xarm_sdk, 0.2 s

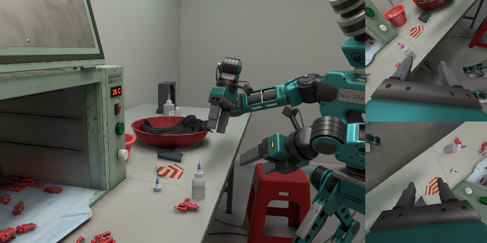R 463 -242 904, 37 19 -91, 83 37 41, 56. L 514 8 872, 10 -83 -55, -90 16 -40, 66. Camera 1035 559 1150, -47 -85 -23, -88 48 1
right.set_servo_cartesian([462.5, -241.5, 903.8, 155.6, -1.2, 114.7])
right.set_gripper_position(506)
left.set_servo_cartesian([514.5, 7.8, 872.4, -144.1, -47.1, -127.8])
left.set_gripper_position(597)

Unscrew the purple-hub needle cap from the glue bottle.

right.set_servo_cartesian([486.8, -219.0, 905.0, 159.1, -2.2, 107.1])
left.set_servo_cartesian([520.6, 1.8, 865.5, -142.7, -52.8, -122.8])
